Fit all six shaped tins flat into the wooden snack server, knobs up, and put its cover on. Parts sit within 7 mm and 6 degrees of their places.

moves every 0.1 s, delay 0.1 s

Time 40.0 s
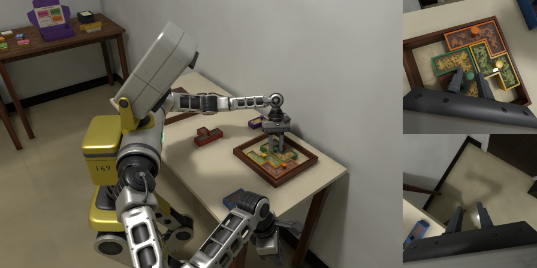C538 R548694363541591494484500401033e476659317 L575717500503587451400500494033e503680536

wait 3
L500489500
L499478498500499500500
L494470490500494500500
L487470479500488501511
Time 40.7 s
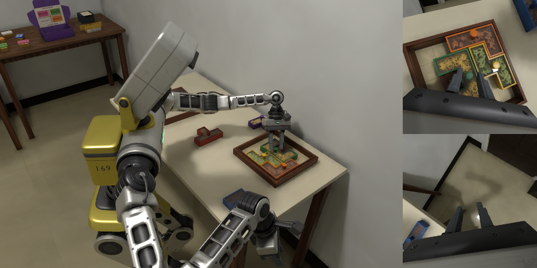C538 R549694363541591494484500401033e476659317 L575713500503587451400500494033e503679537

L481477469500483501500
L478487462500479501500
L476495459500477501500e490517499
L475498459500477502500
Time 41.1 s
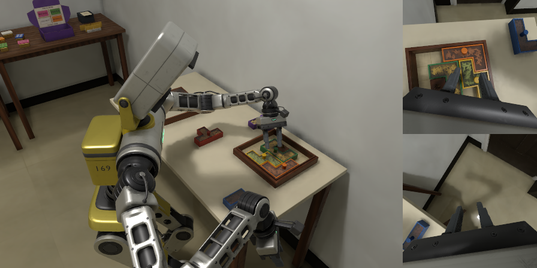C538 R548694363541591494484500401033e476659317 L568703488514587453405499470044e499682540

L475499459500476502500
L475500459501476502500
L475501459501477501500
L475501459501477501500
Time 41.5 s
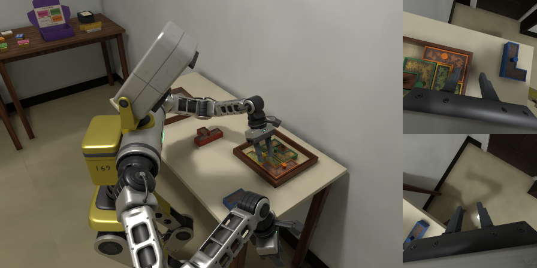C538 R548694363541591494484500401033e476659317 L557702470527588462421498439044e498688536

L475500460501476501500
L475500460501476501500e518501467
L474501461501476501500e522489469
L474503462501477502500e524482468
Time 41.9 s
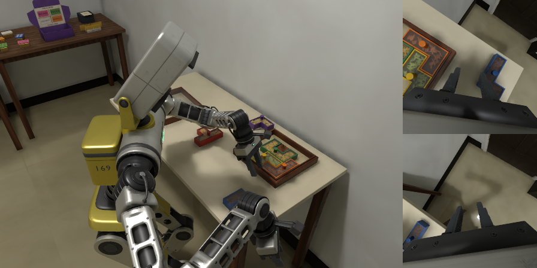C538 R548694363541591494484500401033e476659317 L546703452538589475447499416044e503691524

L477506466501480501500e521482468
L482509473501483501500e515486471
L488511482500488501500e510487481
L493511490500493501500e506490492
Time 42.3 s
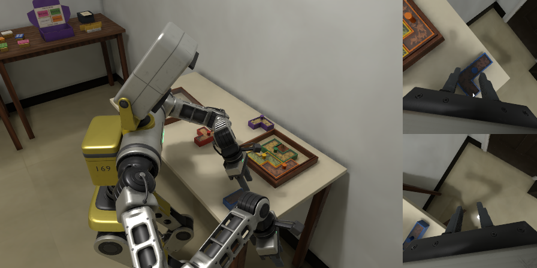C538 R548694363541591494484500401033e476659317 L536705438542590489474500403044e512684510

R500500500 L497507496e503494498
hold
hold
hold
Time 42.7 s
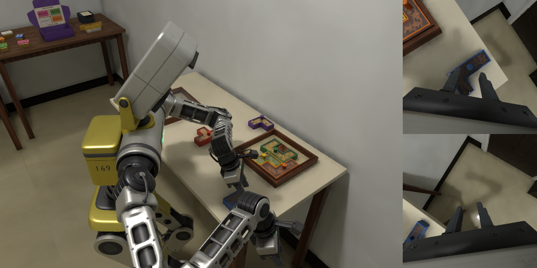C538 R548694363541591494484500401033e476659317 L535708435542590492480500402044e514681508

L504509499e501497503
L508518498e502495505
L510521499e500498504
L509519499
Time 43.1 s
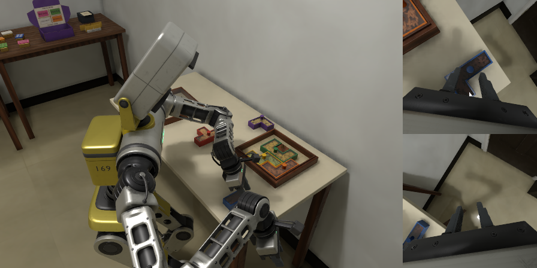C538 R548694363541591494484500401033e476659317 L537713434542590491480500402044e514680509

L507515499
L505511499
hold
hold
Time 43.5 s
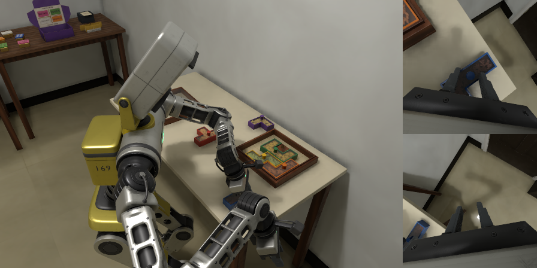C538 R549694363541591494484500401033e476659317 L540719434542590491480500402044e513681510

L500500500
L500500500500500500460
L500500500500500500460
L500500500500500500471
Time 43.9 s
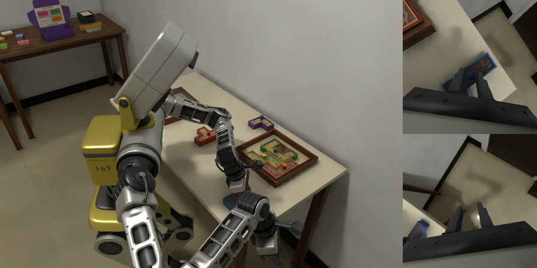C538 R548694363541591494484500401033e476659317 L540719434542590491480500402018e513681510

hold
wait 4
L500488500
L501476502
L506465509
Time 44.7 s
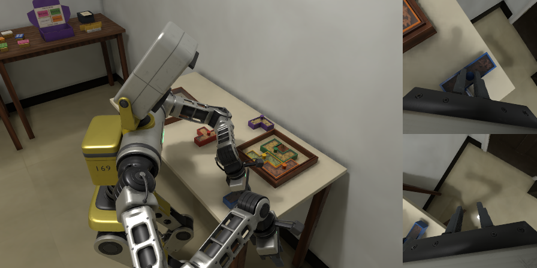C538 R549694363541591494484500401033e476659317 L540716434542590491480500402018e514681510

L511461520
L517468532
L522480540
L525490544
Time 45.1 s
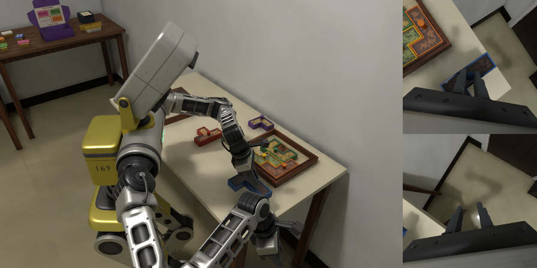C538 R549694363541591494484500401033e476659317 L545702445542590491480500402018e515673516

L525496546
L525499547
L525500547
L526500546
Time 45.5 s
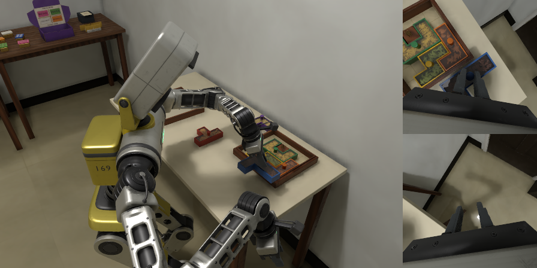C538 R549694363541591494484500401033e476659317 L556700465542590491480500402018e509671533

L526500546
L525499546
L525499547
L525500547
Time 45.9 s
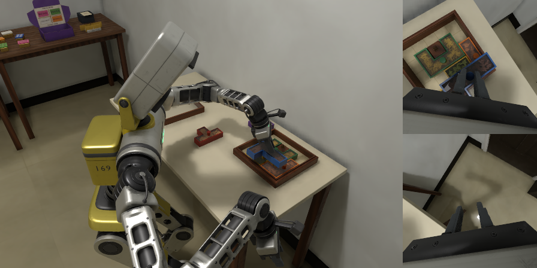C538 R549694363541591494484500401033e476659317 L567700485542590491480500402018e502669544

L525500546
L525500546
L525500546
L524502544
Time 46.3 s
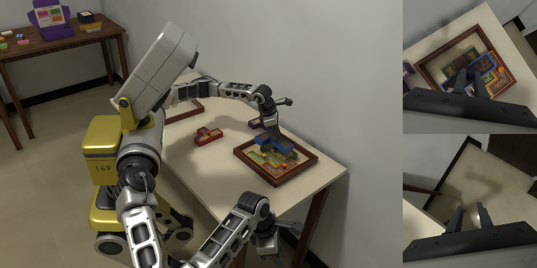C538 R548694363541591494484500401033e476659317 L578700505542590491480500402018e497667550

L523505541
L519510534
L514513525
L507515513
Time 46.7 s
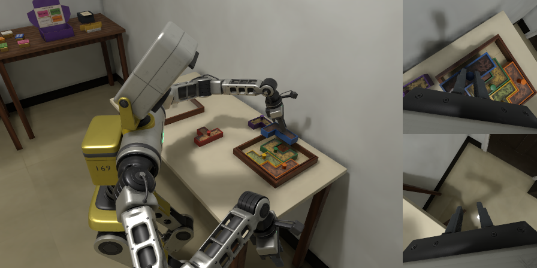C538 R549694363541591494484500401033e476659317 L587704522542590491480500402018e497666550

L502513504
L500508500
hold
hold
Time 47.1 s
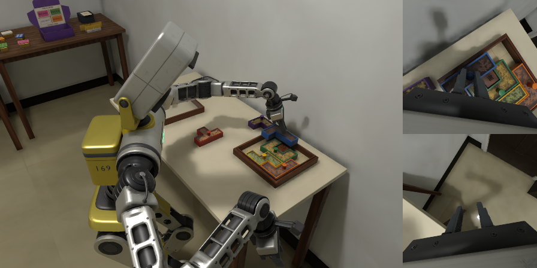C538 R549694363541591494484500401033e476659317 L589708524542590491480500402018e497668550

hold
L499500500
hold
L500502500
L500504500
L500505500
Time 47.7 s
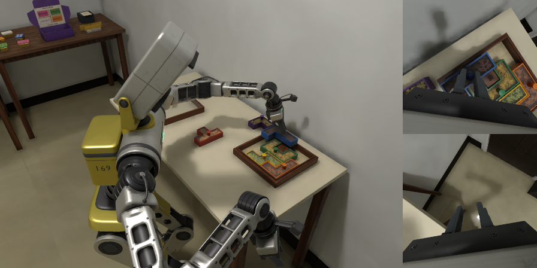C538 R549694363541591494484500401033e476659317 L588709524542590491480500402018e497668550

L500505500
L500505500
L500506499
L499506500
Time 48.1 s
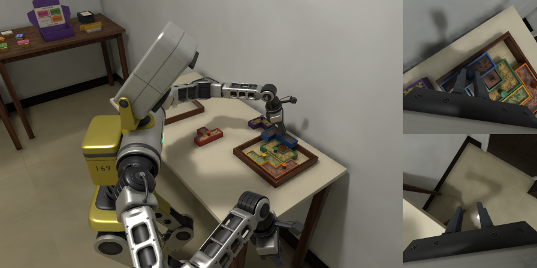C538 R549694363541591494484500401033e476659317 L589711524542590491480500402018e497669550

L499505500
L500505500
L500505500
L500505500
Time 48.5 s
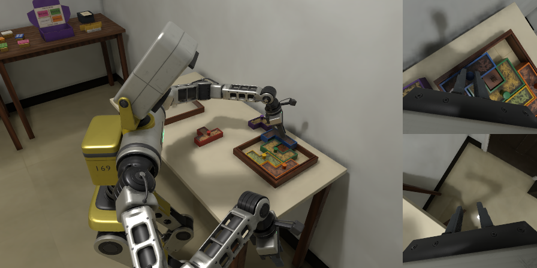C538 R549694363541591494484500401033e476659317 L588714524542590491480500402018e496670550

L500505500
L500505500
L500505500
L500504500
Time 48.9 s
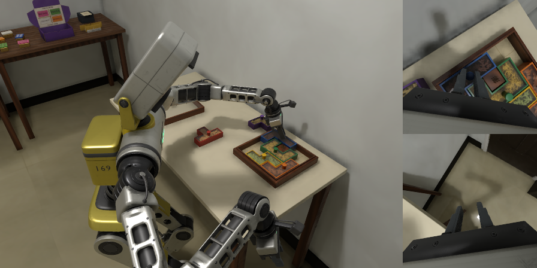C538 R549694363541591494484500401033e476659317 L588716524542590491480500402018e496671549

hold
hold
hold
L500500500500500500515
hold
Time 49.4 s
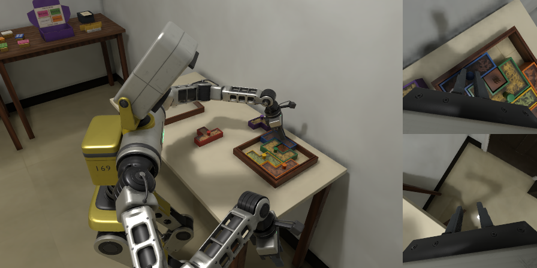C538 R549694363541591494484500401033e476659317 L588717524542590492480500402018e496671549

hold
hold
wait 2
L500489500
L499476501500499500500
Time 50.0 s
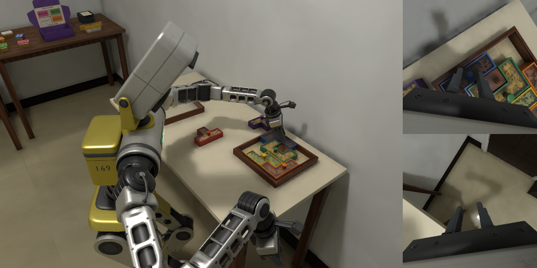C538 R549694363541591494484500401033e476659317 L588717524542590492480500402033e496671549

L497467508500491500500
L495467515500483500511
L493477521501477500500
L491489523501474500500
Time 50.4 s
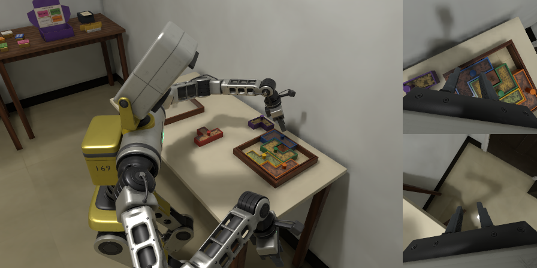C538 R548694363541591494484500401033e476659317 L587704528543590499497500400044e496666551

L490497524500473500500
L490499524500473500500
L490500523501473500500
L489500523501473499500
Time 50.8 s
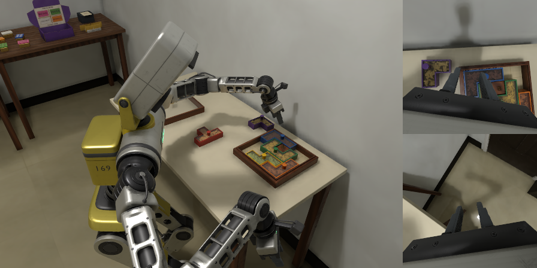C538 R548694363541591494484500401033e476659317 L583702539540590517537501407044e494665553

L489500523500473499500
L489500523500473500500
L489500523501474500500
L489500523501474499500
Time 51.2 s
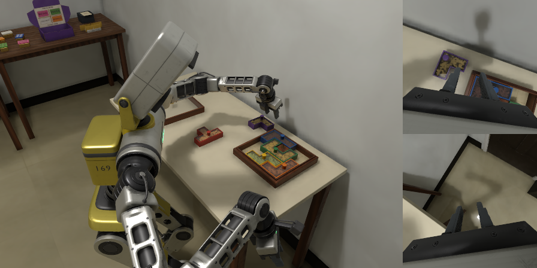C538 R548694363541591494484500401033e476659317 L578702549531590532571501429044e493665554

L488501523500473499500
L488503521500473500500
L490507519501476500500
L491510516501480499500
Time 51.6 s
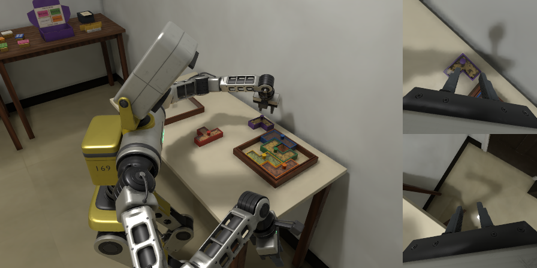C538 R548694363541591494484500401033e476659317 L573703558517589542593500462044e494665553

L493513511500486499500
L496513506500492500500
L499509502
hold
